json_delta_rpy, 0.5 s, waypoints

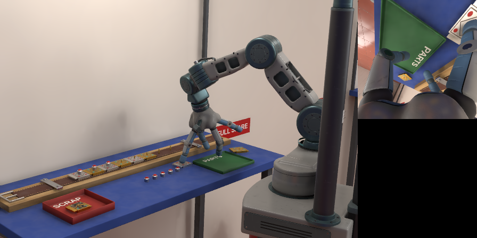R 439 -249 45, -17 -28 -95, 84 -54 0, 56, tips 0 -38 158, 122 0 140, 0 37 158, -124 0 138. Base. Camera -378 1567 703, 45 -85 -27, -88 -47 2

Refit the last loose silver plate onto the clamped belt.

{"arm": {"position": {"x": -40.7, "y": 14.1, "z": -1.6}, "rotation": {"roll": -0.5, "pitch": 0.6, "yaw": 0.2}, "thumb": {"thumb_x": 0.0, "thumb_y": -0.1, "thumb_z": 0.0}, "index": {"index_x": -0.5, "index_y": 0.0, "index_z": 1.6}, "middle": {"middle_x": 0.0, "middle_y": 0.1, "middle_z": -0.1}, "ring": {"ring_x": -0.3, "ring_y": 0.0, "ring_z": -0.2}}}
